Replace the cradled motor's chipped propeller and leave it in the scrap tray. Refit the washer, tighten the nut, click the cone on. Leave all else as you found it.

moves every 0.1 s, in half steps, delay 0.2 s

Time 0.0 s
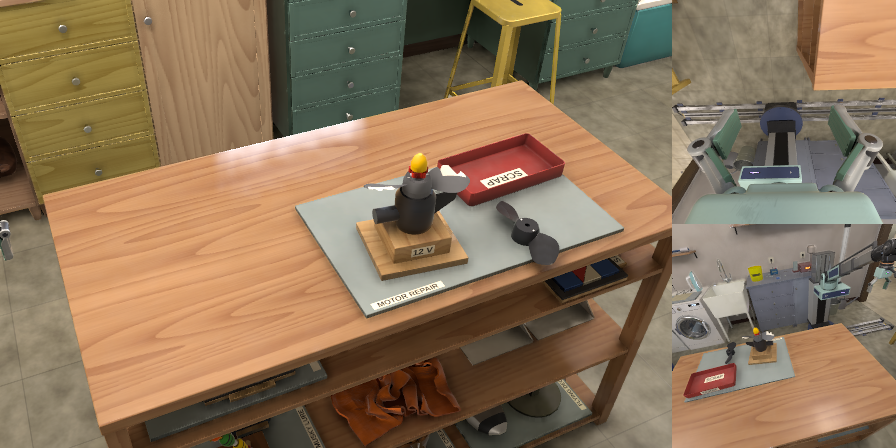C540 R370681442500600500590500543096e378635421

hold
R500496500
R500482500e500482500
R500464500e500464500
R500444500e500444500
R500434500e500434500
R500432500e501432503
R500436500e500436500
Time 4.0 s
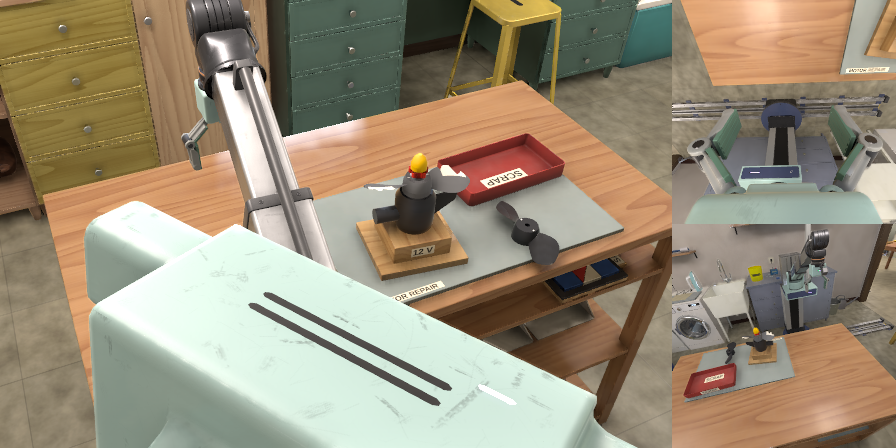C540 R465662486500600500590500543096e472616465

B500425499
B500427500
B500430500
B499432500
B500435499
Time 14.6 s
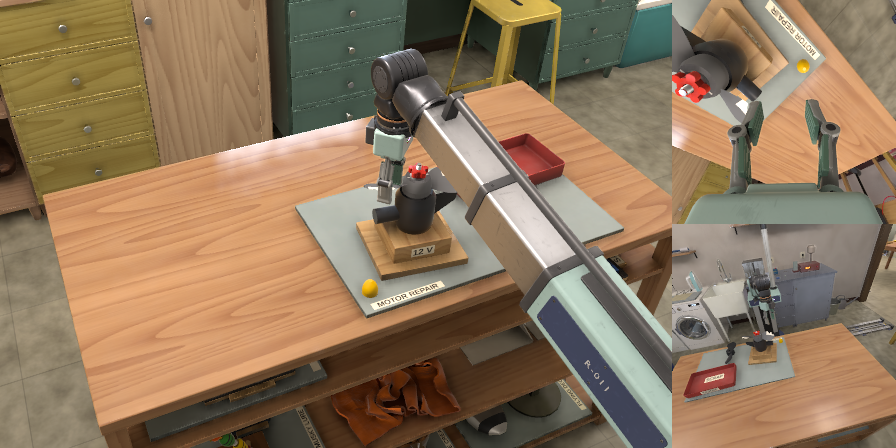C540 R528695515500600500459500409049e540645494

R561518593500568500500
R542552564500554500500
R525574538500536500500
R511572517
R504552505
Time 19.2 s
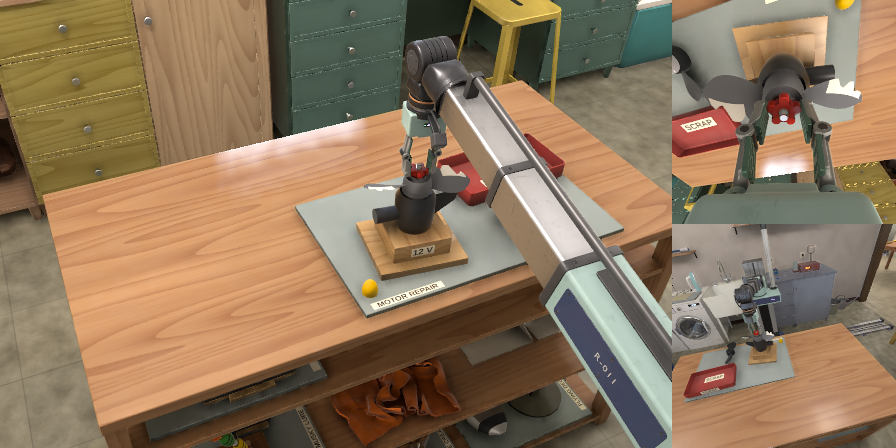C540 R543703538500600500403500477037e552652515

R500502500500510500512
R500502500500526500500
R500502500500564500500
R500500500500602500500
R500500500500632500500
R500500500500644500500
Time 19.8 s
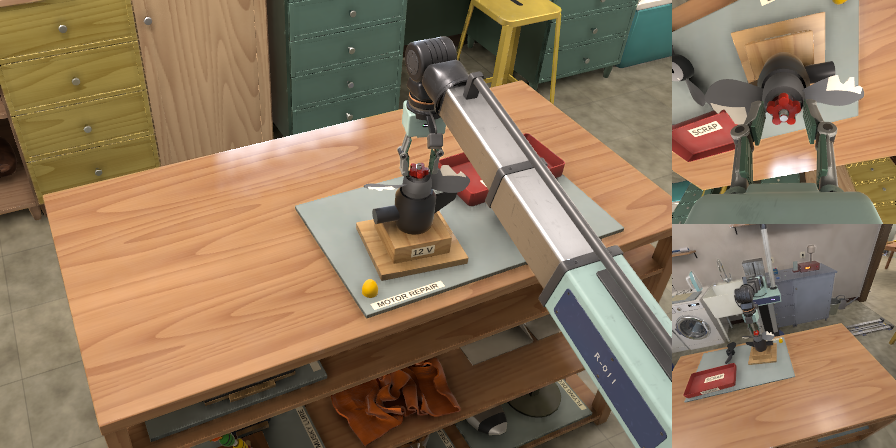C540 R543703538500600500401500490049e552652515

R500500500500646500500
R500500500500646500500
R498500499500646500500
R498500499500648500500
R498500499499648502500
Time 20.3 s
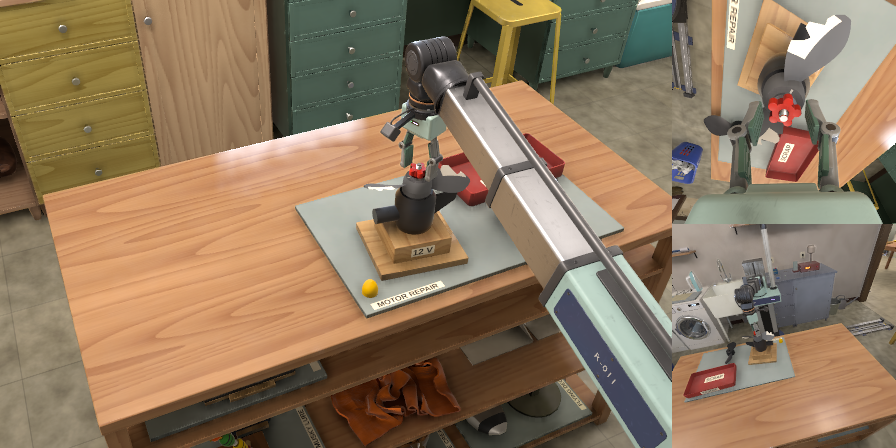C540 R543703538500600500436500577049e552652515

R500500500499648502500
R500500500500648500500
R500500500500648500500
R500500500500646500500
R500500500500646500500
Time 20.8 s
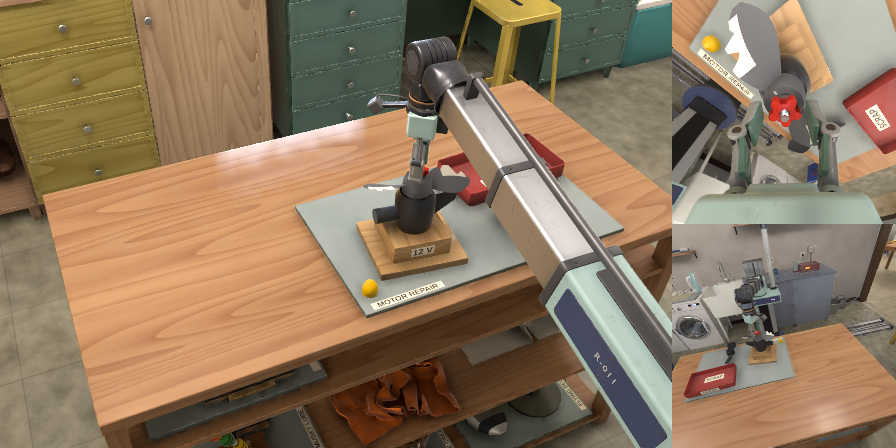C540 R543703537500600500535500594049e552652515

R500500500500646500500
R500500500500648500500
R500500500499648502500
R500500500499648502500
R500500500499648502500
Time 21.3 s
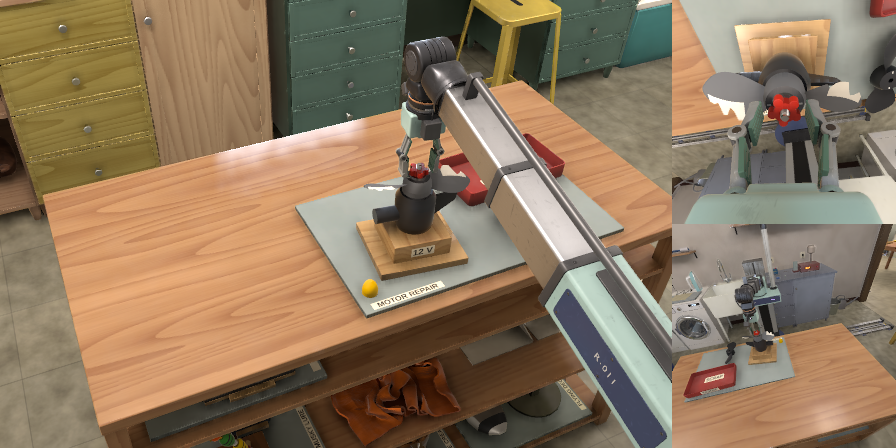C540 R542703537500600500598500517049e552652515

R500500500500648500500
R500500500500648500500
R500500500500646500500
R500500500500646500500
R500500500500646500500
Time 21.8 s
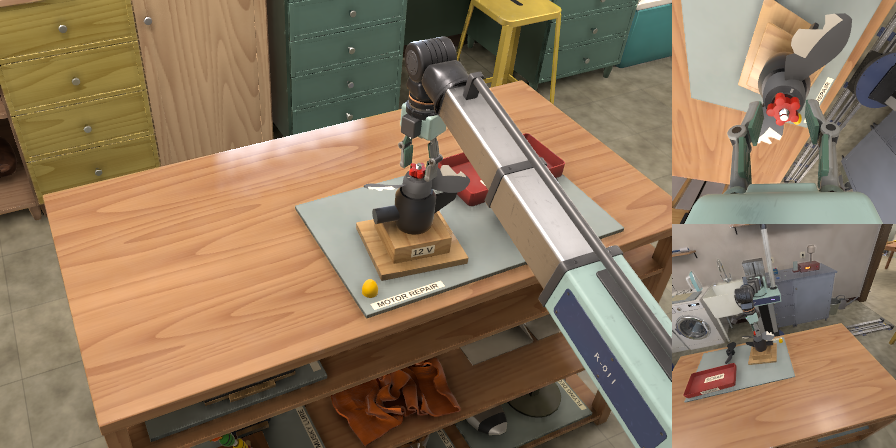C540 R543703537500600500564500423049e552652515

R500500500500648500500
R500500500500648500500
R500500500500648500500
R500500500500640500500
R500500500500600500500
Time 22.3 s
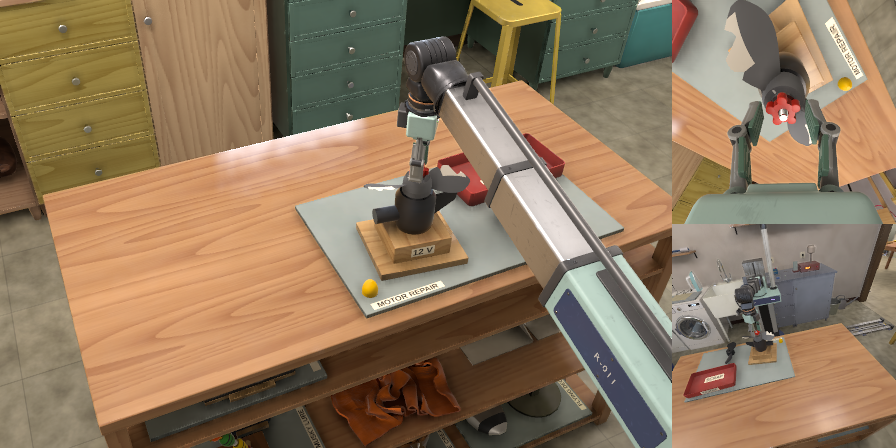C540 R542703537500600500466500406049e552652515

R500500500500556500500
hold
hold
hold
hold
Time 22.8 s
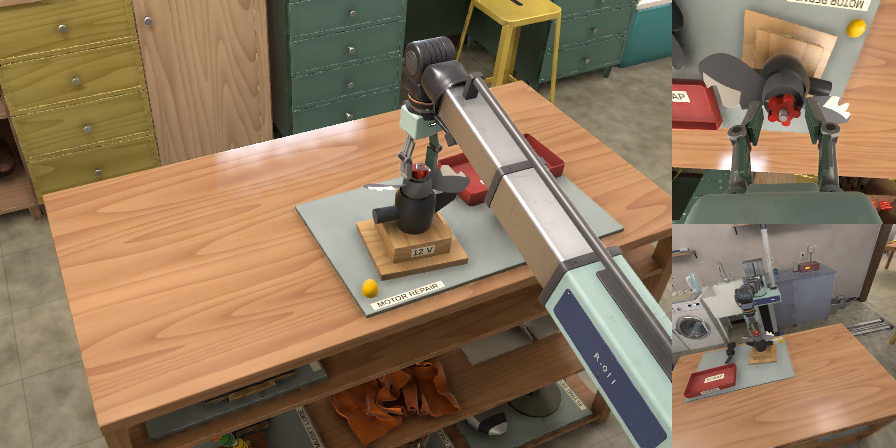C540 R543703537500600500416500446049e552652515

R500500500500490500460
R500500500500474500460
R500500500500436500460
R500500500500396500490
R500500500500368500490
R500500500500356500490
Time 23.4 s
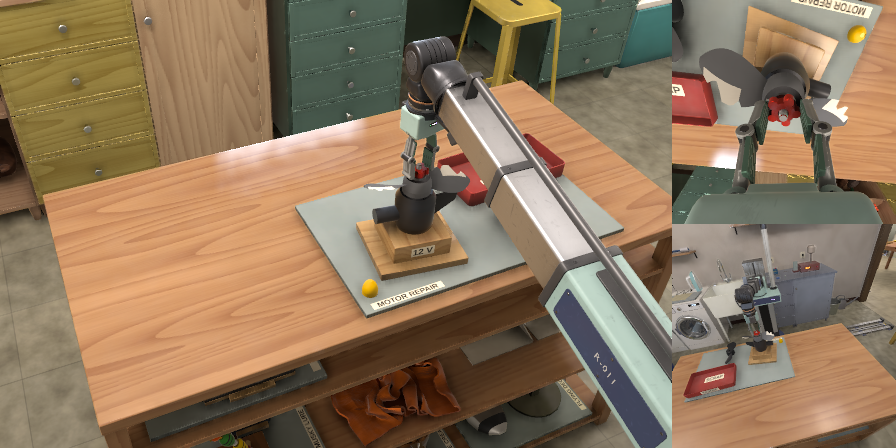C540 R543703537500600500423500436037e552652515

R500500500500354500500
R500500500500354500500
R500500500500352500500
R502500501500352500500
R502500501500352500500
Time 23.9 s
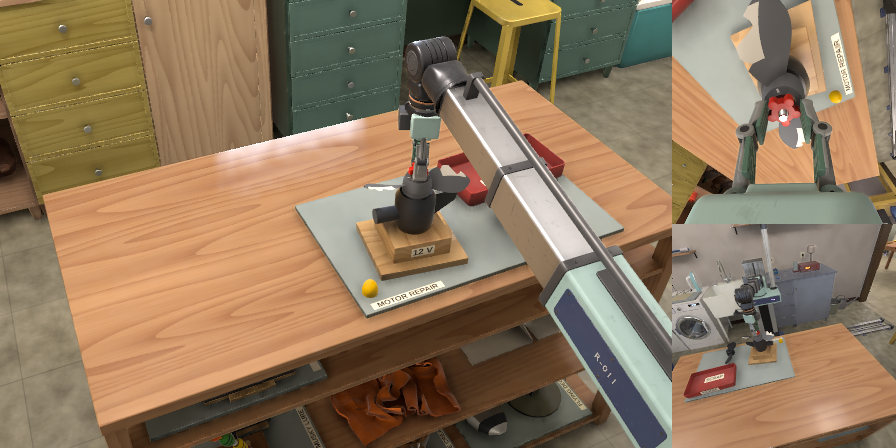C540 R543703537500600500510500400037e552652515

R502500501500352500500
R502500501500352500500
R499500502500352500500
R499500502500354500500
R499500502500354500500
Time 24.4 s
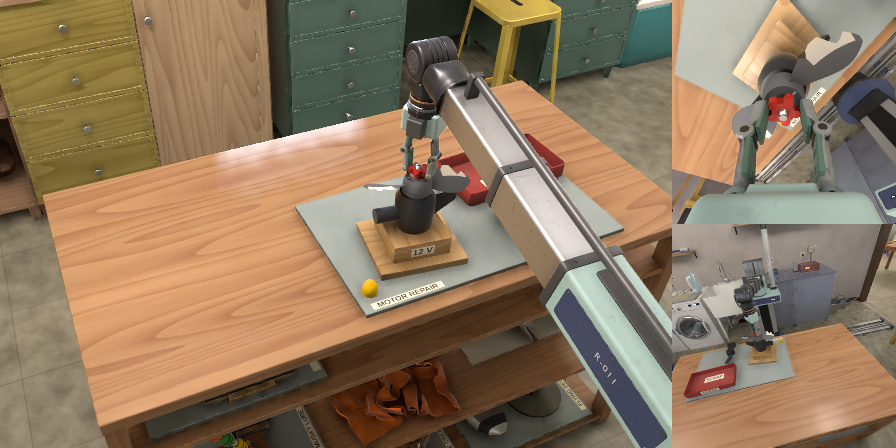C540 R543703537500600500591500459037e552652515

R499500502500352500500
R499500502500352500500
R499500502500352500500
R499500502500352500500
R499500502500352500500
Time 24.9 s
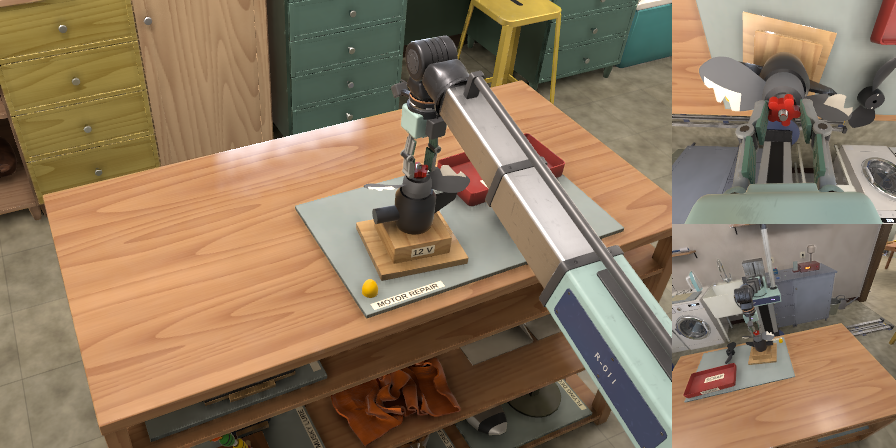C540 R543703538500600500581500558037e552652515

R499500502500352500500
R497500501500354500500
R497500501500354500500
R497500501500352500500
R498500499500352500500
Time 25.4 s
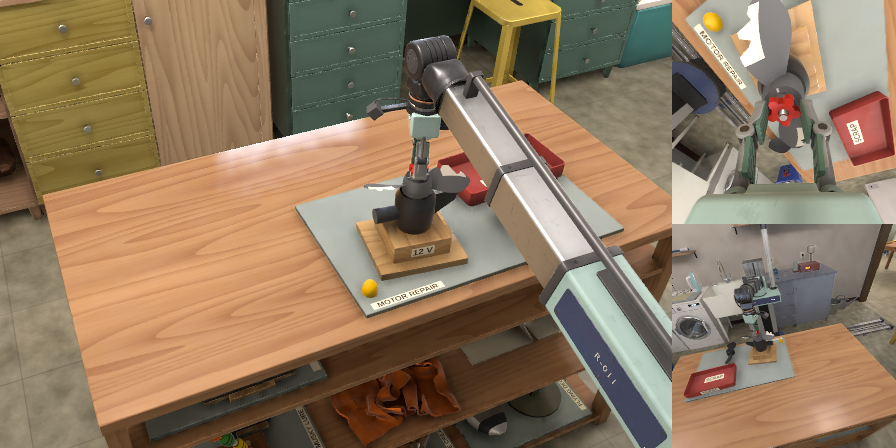C540 R543703538500600500490500600037e552652515

R498500499500352500500
R498500499500352500500
R498500499500352500500
R498500499500360500500
R500500500500400500500
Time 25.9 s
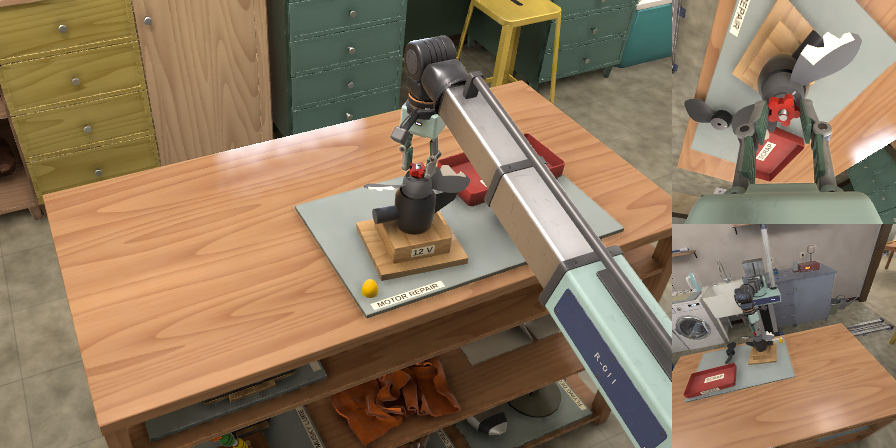C540 R543703538500600500409500541037e552651515

R500500500500444500500
hold
hold
hold
hold
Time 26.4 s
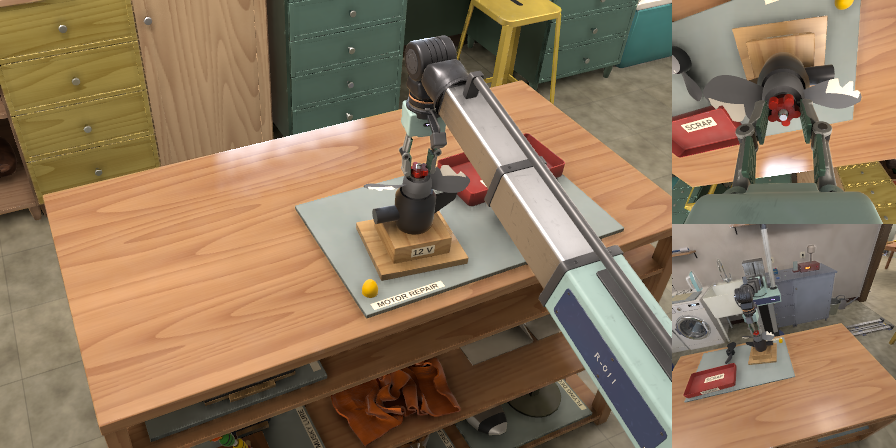C540 R543703538500600500403500477037e552651515

R500500500500510500513
R500500500500526500500
R500500500500564500500
R500500500500602500500
R500500500500632500500
R500500500500644500500
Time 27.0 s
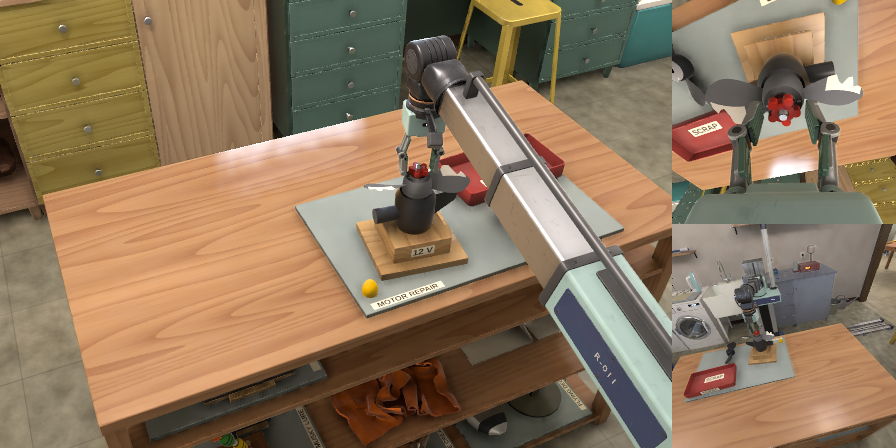C540 R542703538500600500401500490050e552651515

R500500500500646500500
R502500501500646500500
R502500501500646500500
R502500501500648500500
R500500500500648500500
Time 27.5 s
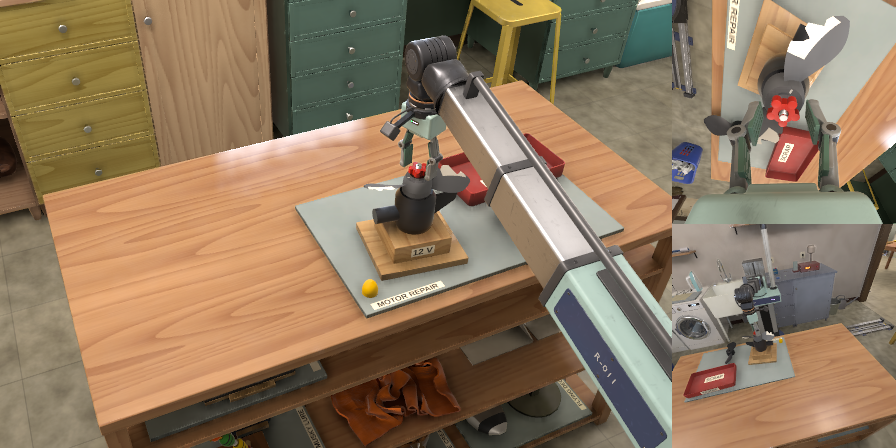C540 R543703538500600500436500577050e552651515

R500500500500648500500
R500500500500648500500
R500500500499648502500
R500500500499648502500
R500500500499646502500
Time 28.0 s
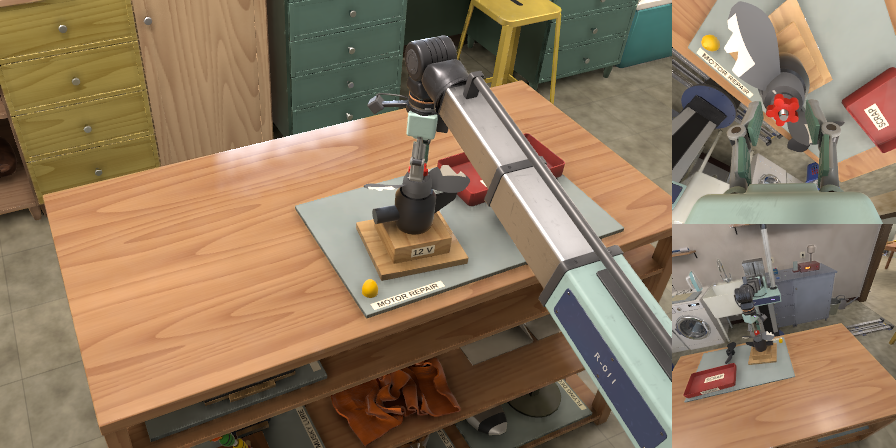C540 R543703538500600500534500594050e552651515

R500500500500646500500
R500500500498646499500
R500500500498648499500
R500500500500648500500
R500500500500648500500
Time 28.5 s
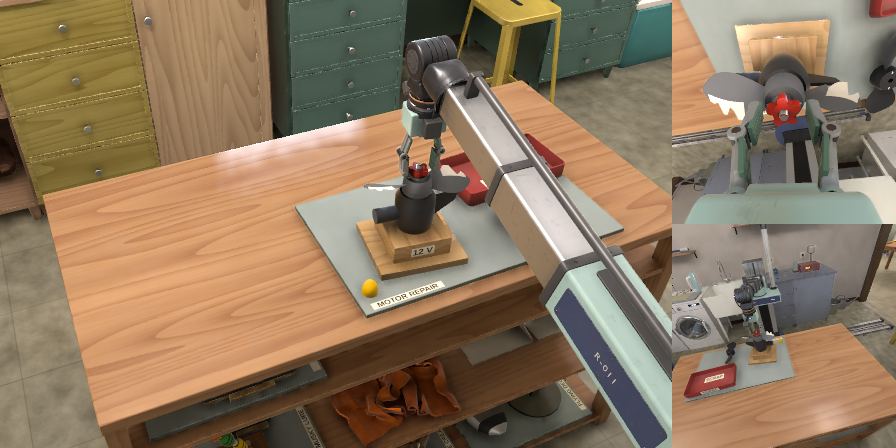C540 R543703538500600500598500517050e552651515

R500500500500648500500
R500500500500648500500
R500500500500646500500
R500500500500646500500
R500500500500646500500
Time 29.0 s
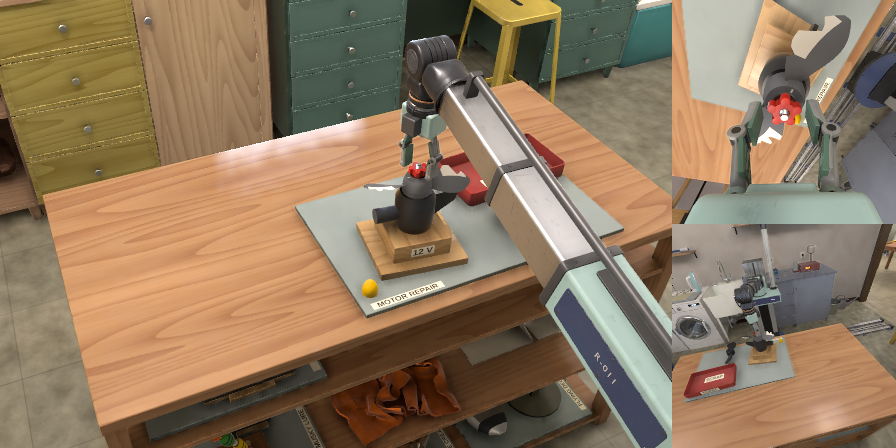C540 R543703538500600500564500423050e552651515

R500500500500648500500
R500500500500648500500
R500500500500648500500
R500500500500640500500
R500500500500600500500
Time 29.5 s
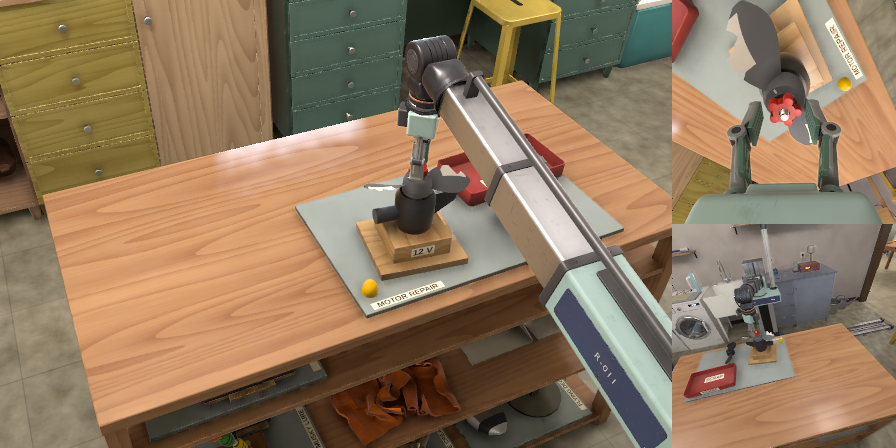C540 R543703538500600500466500406050e552651515

R500500500500556500500
hold
hold
hold
hold
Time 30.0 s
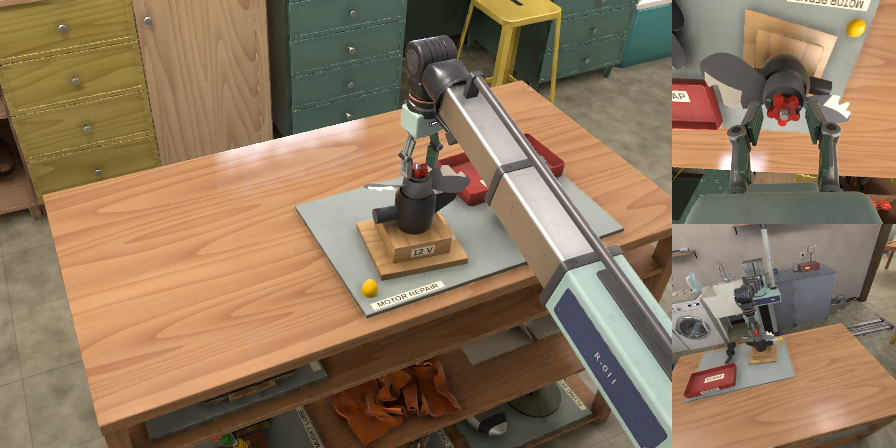C540 R543703538500600500416500446050e552651515

R500500500500490500460
R500500500500474500460
R500500500500436500460
R500500500500398500460
R498500499500368500490
R498500499500356500490
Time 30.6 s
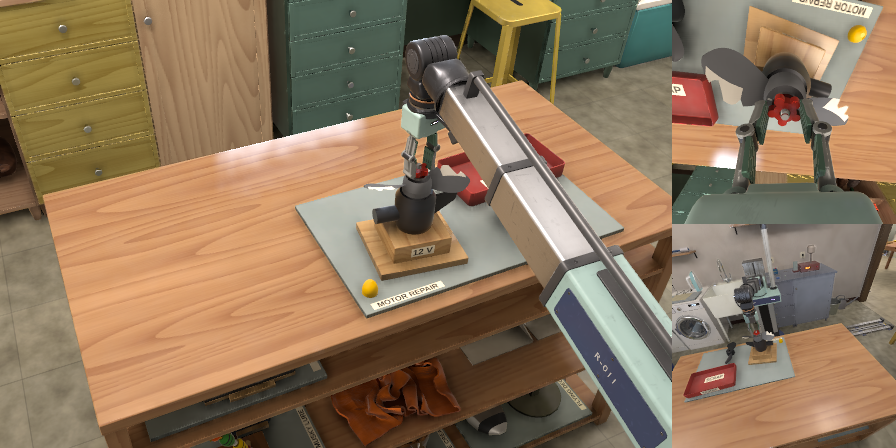C540 R543703538500600500423500436036e552651515

R498500499500352500490
R498500499500352500500
R498500499500352500500
R498500499500354500500
R500500500500354500500
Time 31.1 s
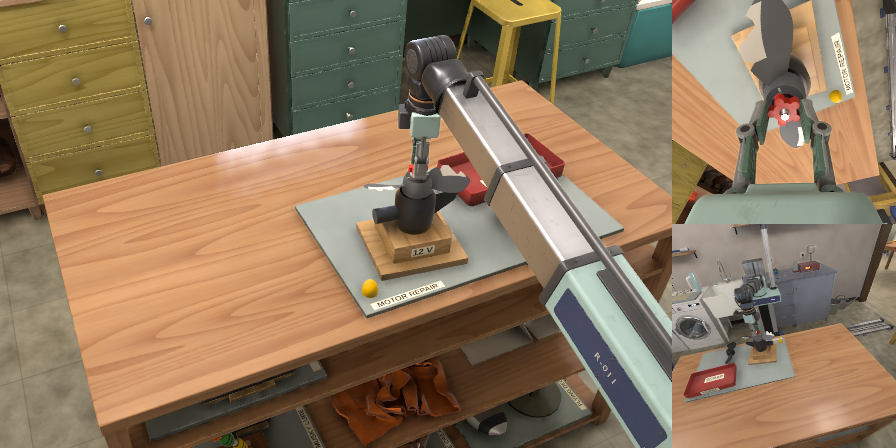C540 R543703538500600500510500401036e552651515

R500500500500352500500
R500500500500352500500
R500500500500352500500
R500500500500352500500
R500500500500352500500
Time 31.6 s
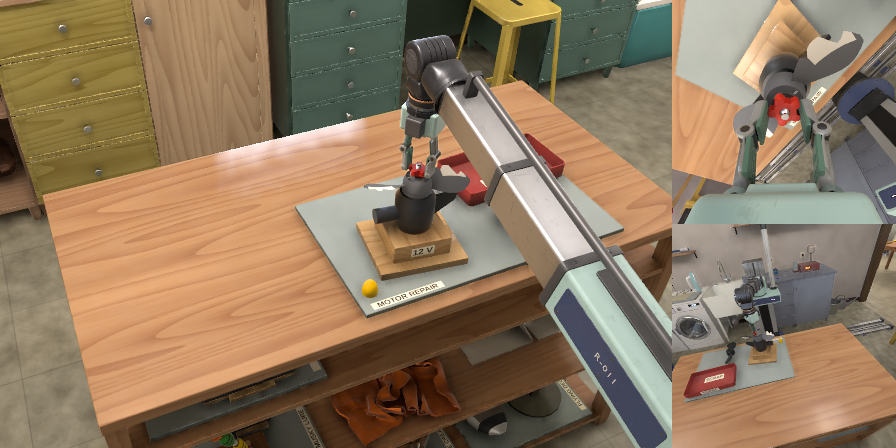C540 R542703538500600500591500459036e552651515

R500500500500352500500
R500500500500354500500
R500500500500354500500
R500500500500352500500
R502500501500352500500
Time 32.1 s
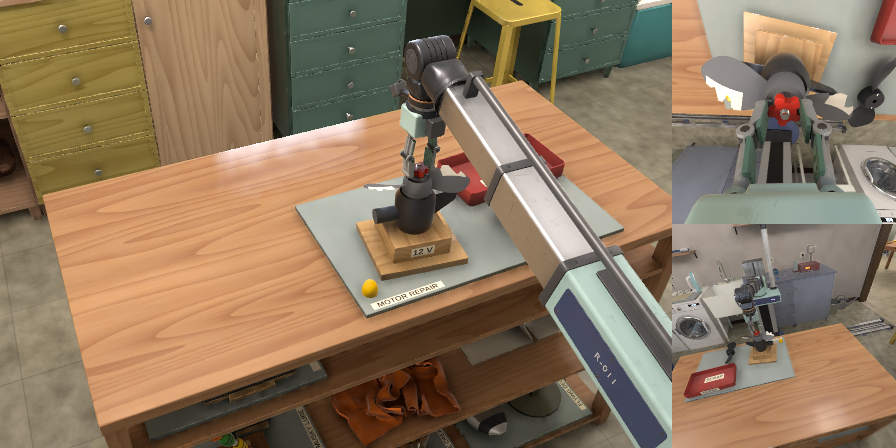C540 R543702537500600500581500558036e552651515

R502500501500352500500
R502500501500352500500
R499500502500352500500
R499500502500352500500
R499500502500352500500
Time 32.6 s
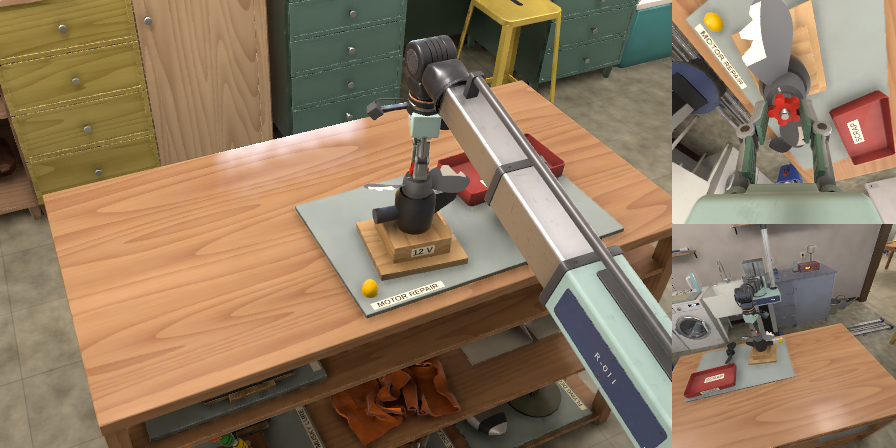C540 R543702537500600500490500600036e552651515

R499500502500352500500
R499500502500352500500
R499500502500354500500
R499500502500360500500
R499500502500400500500
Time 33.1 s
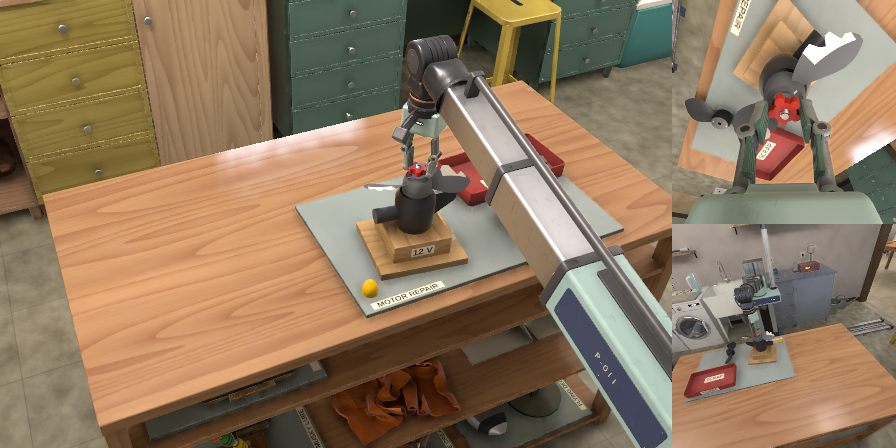C540 R543702538500600500409500541036e552651515

R499500502500444500500
hold
hold
hold
hold
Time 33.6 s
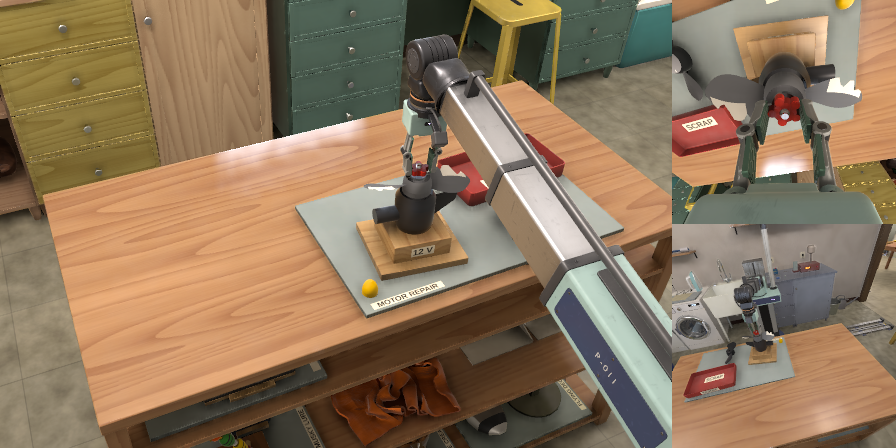C540 R543702538500600500403500477036e552651515

R498500499500510500513
R498500499500526500500
R498500499500566500500
R498500499500604500500
R500500500500632500500
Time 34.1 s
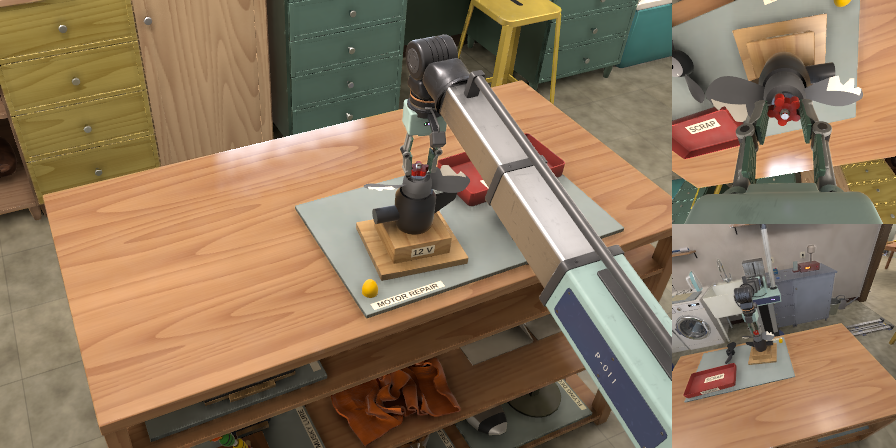C540 R543702538500600500401500484042e552651515

R500500500500642500500
R500500500500646500500
R500500500500646500500
R500500500500648500500
R500500500500648500500
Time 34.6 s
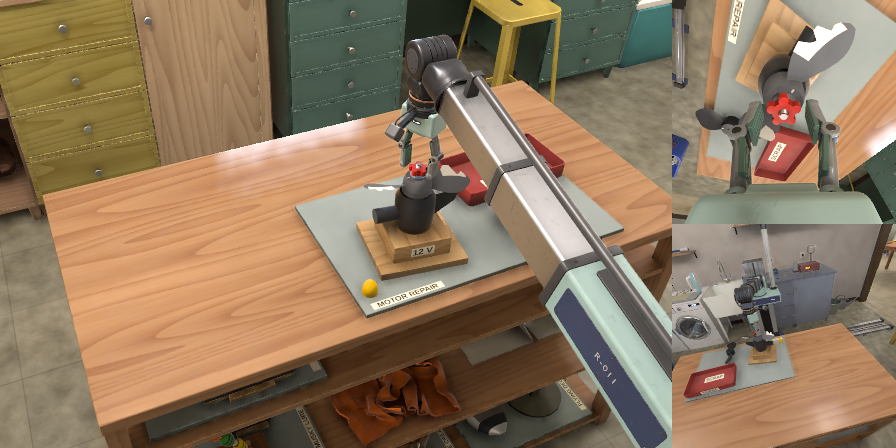C540 R543702538500600500428500570049e552651515

R500500500500648500500
R500500500499646502500
R500500500499646502500
R500500500499648502500
R500500500500648500500
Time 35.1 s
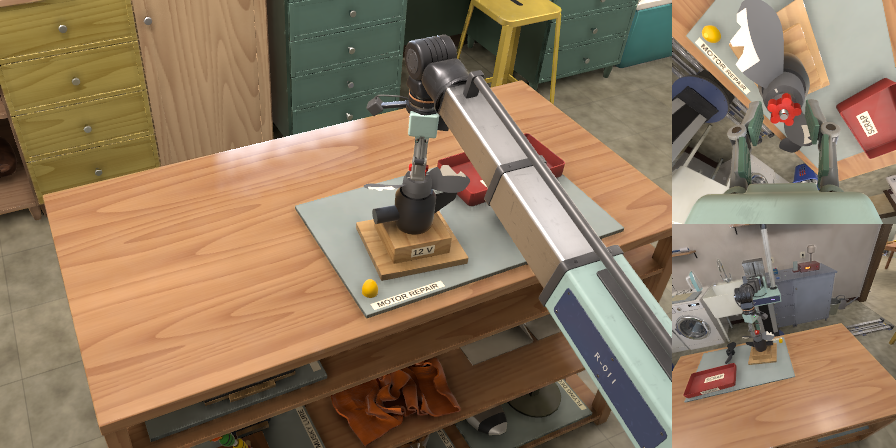C540 R543702538500600500524500597049e552651515

R500500500498648499500
R500500500500648500500
R500500500500648500500
R500500500500646500500
R500500500500646500500
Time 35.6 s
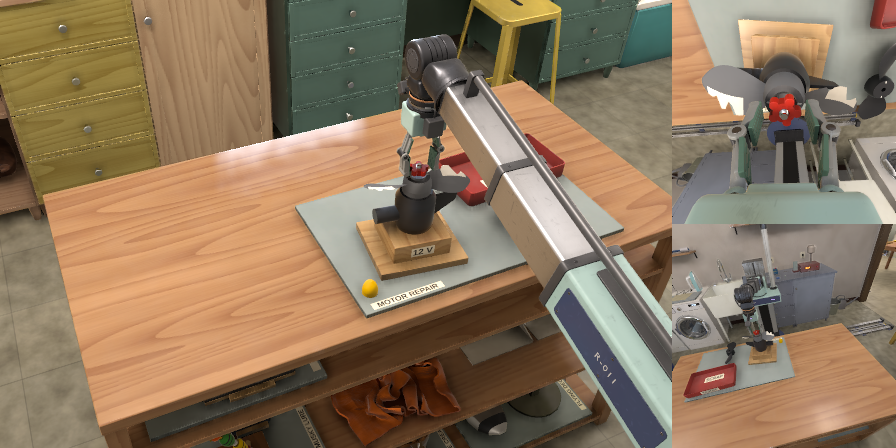C540 R543702538500600500596500527049e552651515

R500500500500646500500
R500500500500648500500
R500500500500648500500
R500500500500648500500
R500500500500648500500
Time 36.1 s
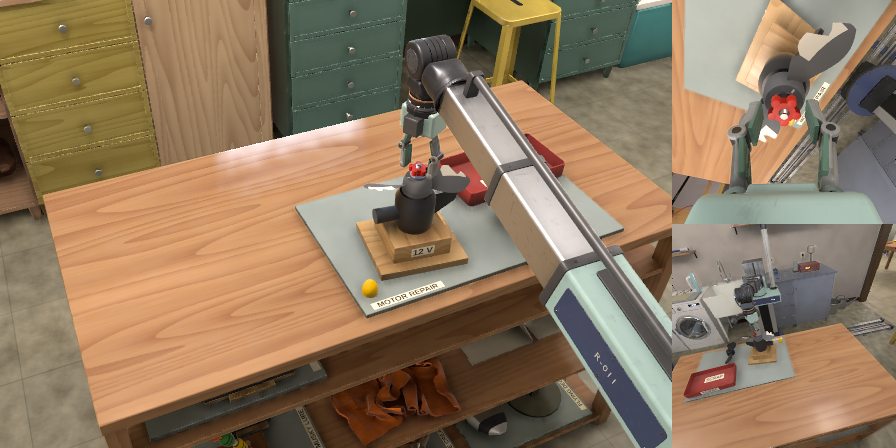C540 R543702538500600500572500431049e552651515

R500500500500648500500
R500500500500646500500
R500500500500646500500
R500500500500646500500
R500500500500640500500
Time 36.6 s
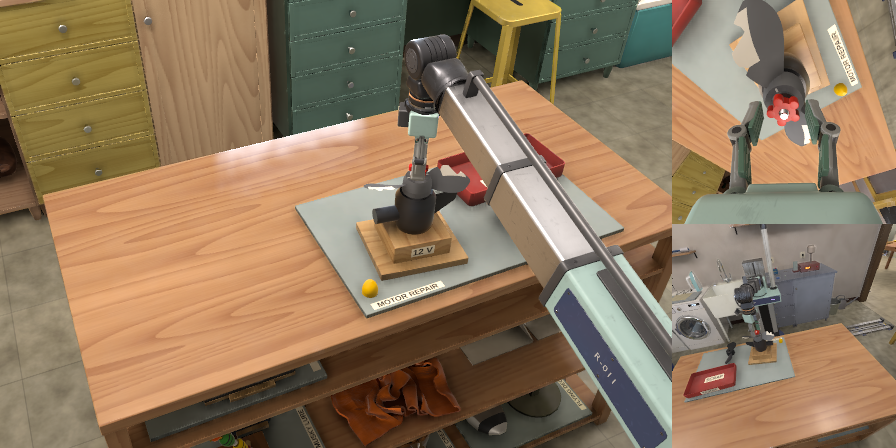C540 R543702538500600500476500403049e552651515

R500500500500602500500
hold
R500500500500520500500
hold
hold
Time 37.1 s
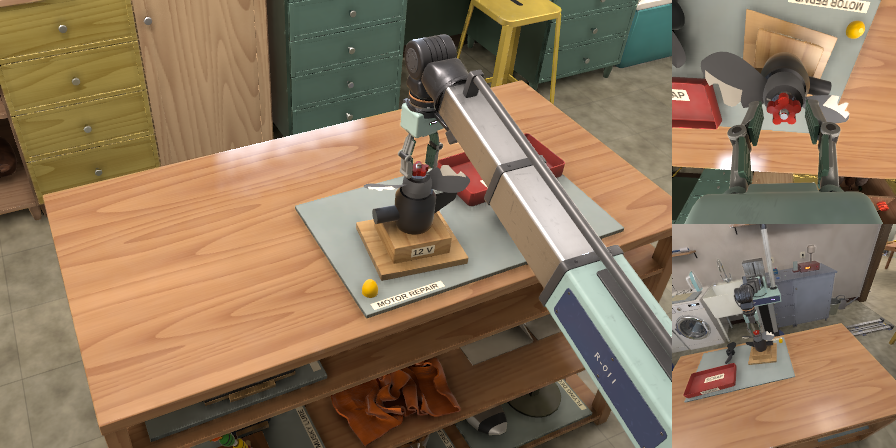C540 R543702538500600500416500446049e552651515

hold
R500500500500490500460
R500500500502474501460
R500500500502436501460
R500500500500398500490
R500500500500368500490
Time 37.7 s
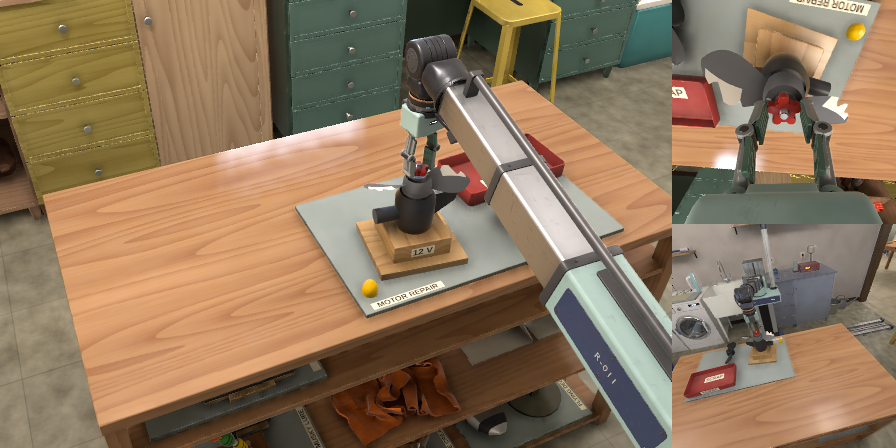C540 R543702538500600500420500440037e552651515

R500500500500356500490
R500500500500354500500
R499500502500354500500
R499500502500354500500
R499500502500352500500
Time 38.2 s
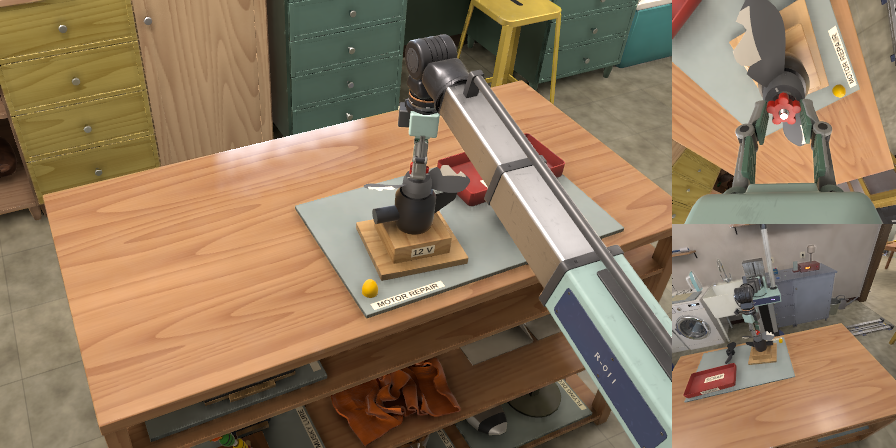C540 R543702538500600500500500400037e552651515

R499500502500352500500
R499500502500352500500
R499500502500352500500
R499500502502352501500
R499500502500352500500
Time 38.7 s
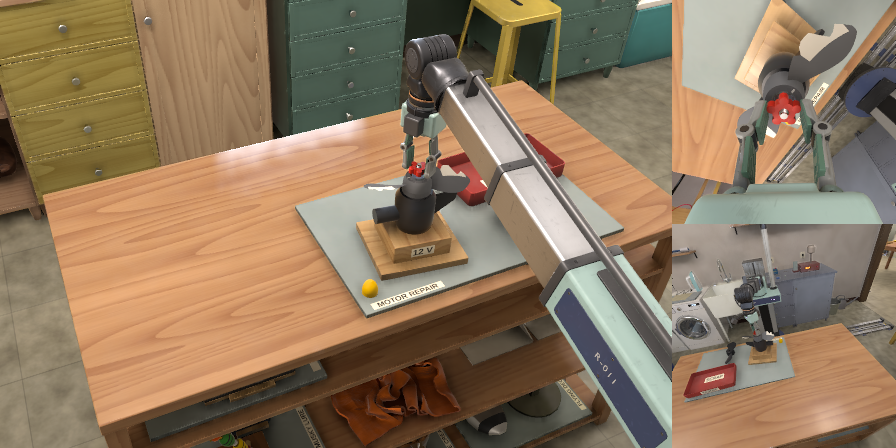C540 R543702538500600500586500449037e552651515

R499500502500352500500
R499500502500352500500
R499500502500352500500
R500500500500352500500
R500500500500354500500
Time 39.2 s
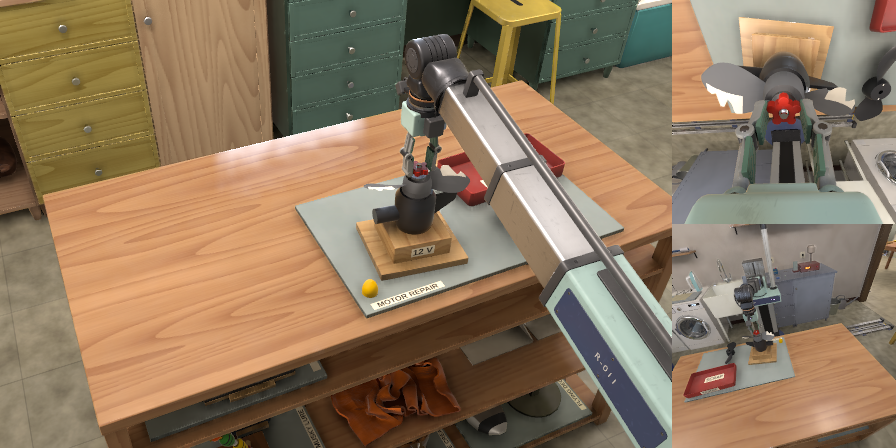C540 R543702538500600500587500550037e552651515

R500500500500354500500
R500500500500352500500
R500500500500352500500
R500500500500352500500
R500498500500352500500
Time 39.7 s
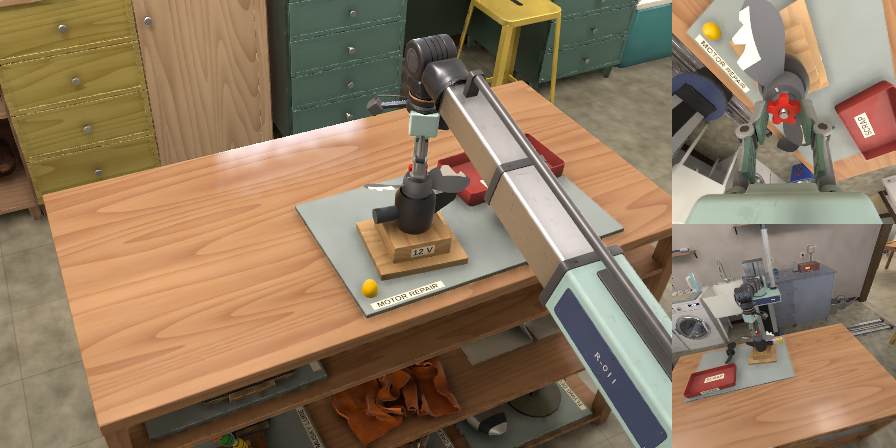C540 R543702538500600500501500600037e552651515

R500498500500352500500
R500498500500352500500
R500496500500354500500
R500496500500354500500
R500496500500360500500
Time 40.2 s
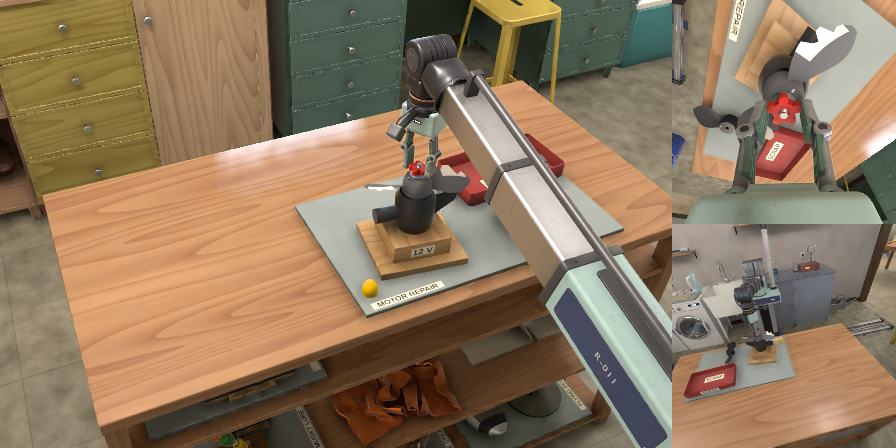C540 R543702538500600500414500550037e552651515

R500496500500398500500
hold
R500496500500480500500
hold
hold
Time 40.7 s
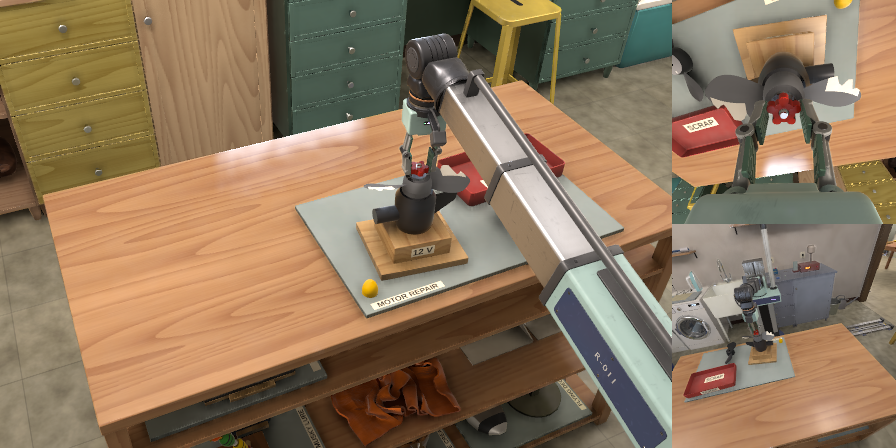C540 R543702538500600500402500478037e552651515

hold
R500496500500506500512
R500496500500520500500
R500496500500558500500
R500498500500598500500
R500502500500628500500
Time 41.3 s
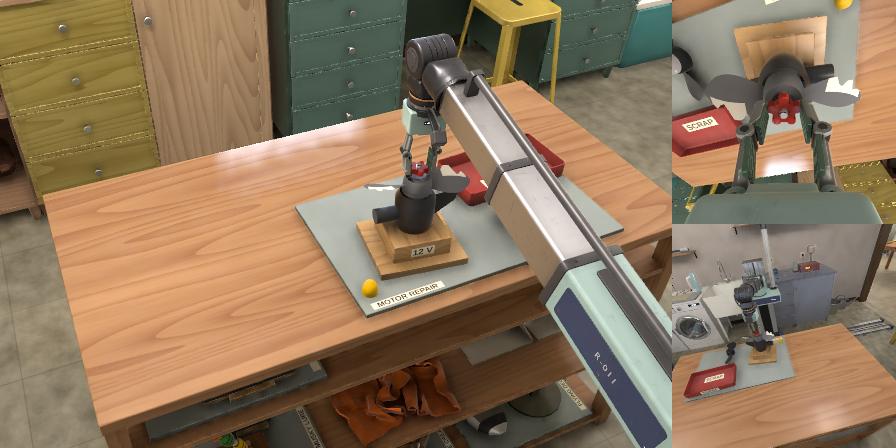C540 R543702538500600500402500480040e552650515

R500502500500640500500
R500502500500644500500
R500502500500644500500
R500502500500644500500
R500502500500644500500
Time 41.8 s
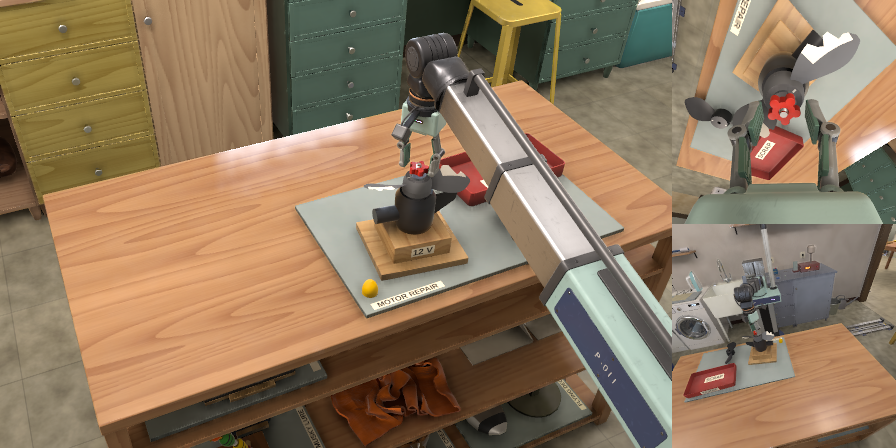C540 R543702538500600500419500559049e552650515

R500502500500644500500
R500502500500646500500
R500500500499646502500
R500500500499646502500
R500500500499644502500
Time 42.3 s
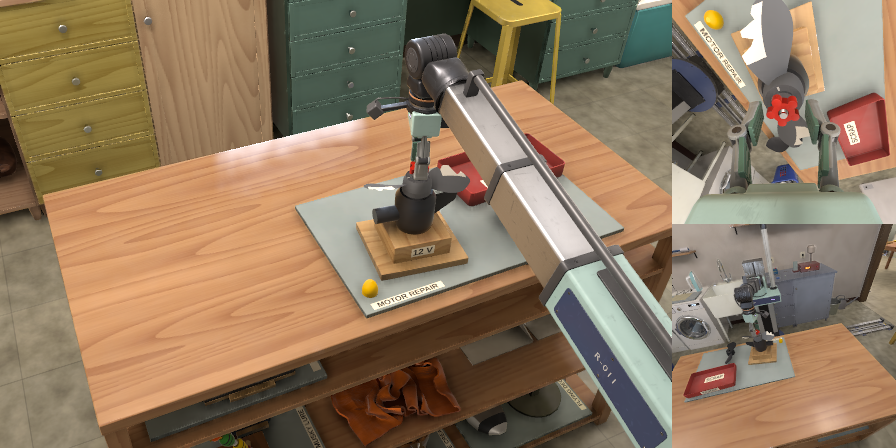C540 R543702538500600500508500600049e552651515

R500500500500644500500
R500500500500644500500
R500500500500646500500
R500500500500646500500
R500500500500644500500
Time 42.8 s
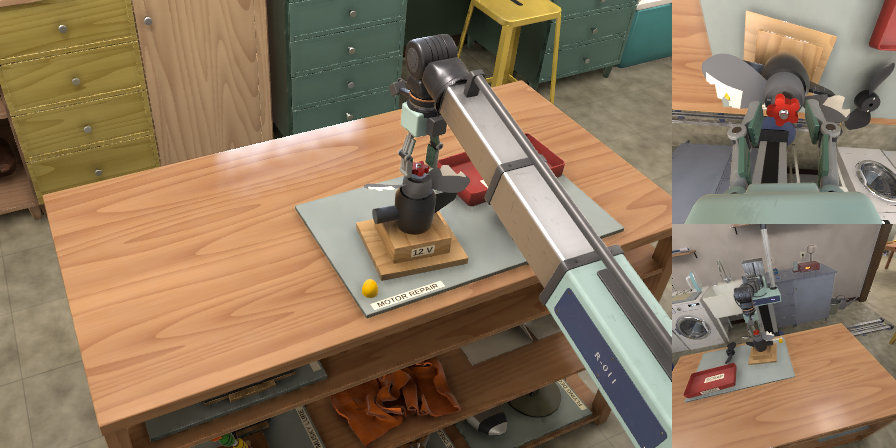C540 R543702538500600500590500544049e552651515

R500500500500644500500
R500500500499644502500
R500500500499646502500
R500500500499646502500
R500500500500644500500
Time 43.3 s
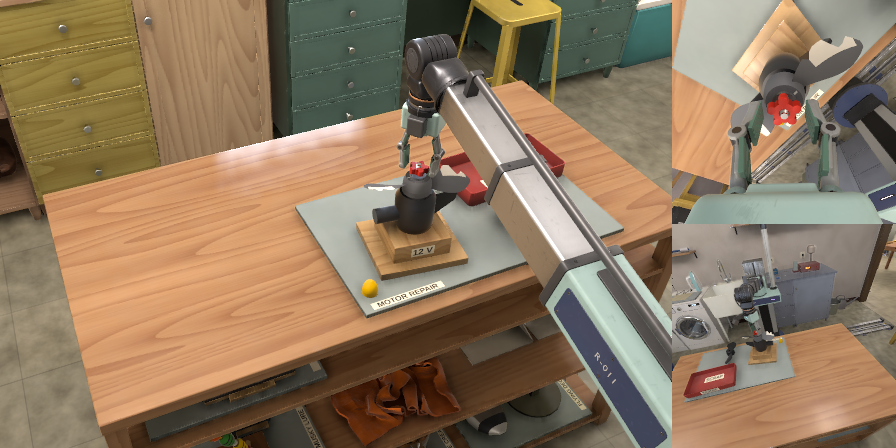C540 R543702538500600500584500446049e552651515

R500500500500636500500
R500500500500598500500
R500500500500556500500
hold
hold
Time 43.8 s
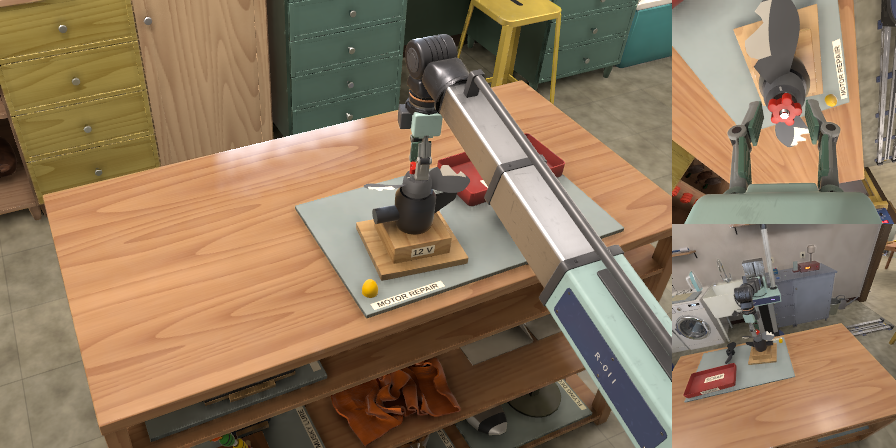C540 R543702538500600500503500400049e552651515

hold
hold
R500500500500492500460
R500500500500480500460
R500500500500442500460
R500500500500402500462
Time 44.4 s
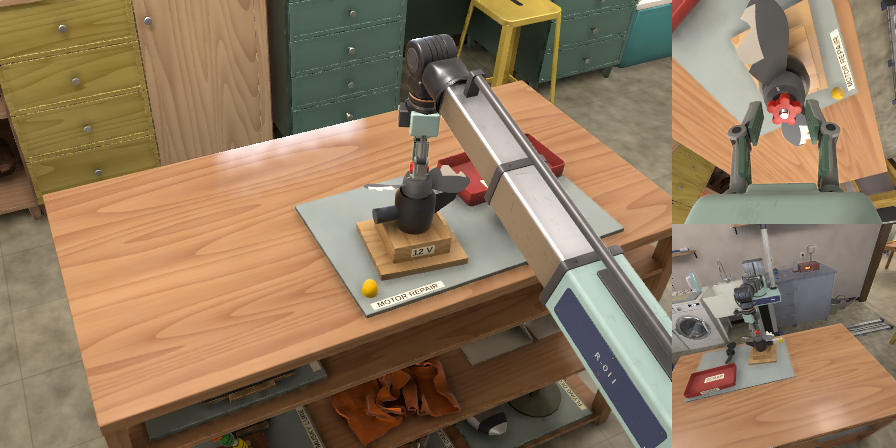C540 R543702538500600500495500400049e552651515

R500500500500372500500
R500500500500360500500
R500500500500356500500
R500500500500356500500
R500500500500356500500
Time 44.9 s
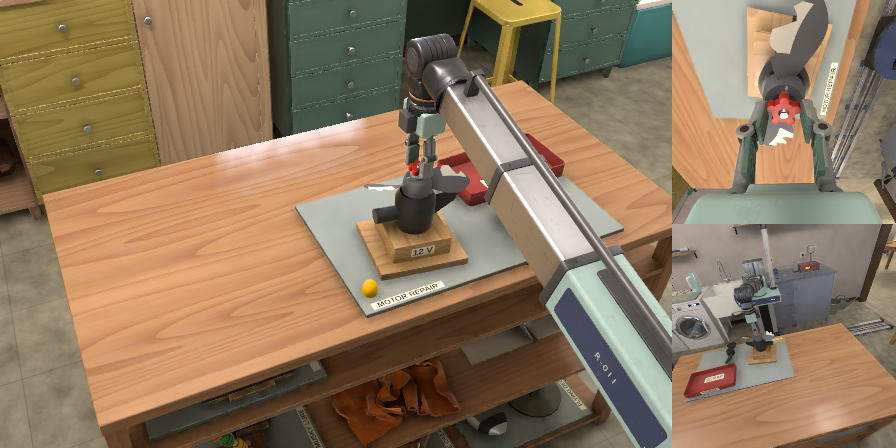C540 R543702538500600500556500417037e552651515

R500500500500356500500
R500500500500354500500
R500500500500354500500
R500500500500354500500
R499500502500356500500
